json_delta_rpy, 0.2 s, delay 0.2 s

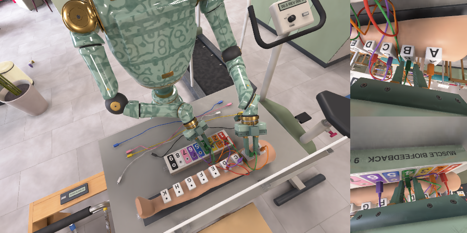R 468 38 68, 74 20 -64, -26 97 0, 23. L 597 173 149, 73 -27 -63, 34 94 -1, 23. Base. Camera 716 -163 825, -52 15 -84, 40 91 -9

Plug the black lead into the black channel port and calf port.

{"right": {"position": {"x": -2.3, "y": 0.1, "z": 14.9}, "rotation": {"roll": -1.1, "pitch": 2.2, "yaw": 1.0}}, "left": {"position": {"x": -4.5, "y": 0.4, "z": 15.7}, "rotation": {"roll": 1.3, "pitch": 2.4, "yaw": -0.5}}}
